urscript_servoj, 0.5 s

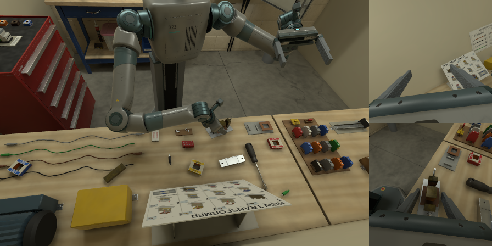R joints 58 25 -70 109 -105 68 -19, 521 79 30, -4 61 -79, 100 6 0, 71. L joints 44 56 -8 140 -126 63 22, 595 259 445, 88 -46 -7, -46 -86 -22, 128. Torso joints 722. Base. Camera 900 -340 775, -51 27 -82, 38 92 6
servoj([1.0061, 0.4353, -1.2142, 1.8981, -1.8254, 1.1809, -0.3361]) # right
rq_move(113) # right
servoj([0.7707, 0.9807, -0.1453, 2.4418, -2.2038, 1.0939, 0.3852]) # left
rq_move(0) # left
set_torso([0.722])
set_base([0.000, 0.000, 0.0000])

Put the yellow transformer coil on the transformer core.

servoj([1.0347, 0.4524, -1.1933, 1.9242, -1.7895, 1.2059, -0.3204]) # right
set_base([0.000, 0.000, 0.0004])
